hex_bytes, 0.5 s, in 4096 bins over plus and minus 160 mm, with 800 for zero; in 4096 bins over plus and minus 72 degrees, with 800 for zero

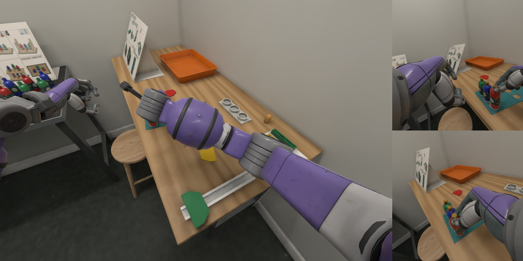R -180 363 448, -60 73 32, 48 0 88, 3, tips 15 33 124, 16 57 126, 7 45 63, -10 43 56. L -314 293 390, 38 80 47, 23 42 -88, 15, tips 17 -26 106, 17 -68 108, 6 -44 75, -10 -41 66. Base. Head -11 48. Camera 1266, 0 74 67, 100 0 0

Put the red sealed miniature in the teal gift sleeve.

7A983E8917ED806802FFF800800800800800800800800800800800800800800800800800800D6C800800800800800800800800800800800800800800800800800
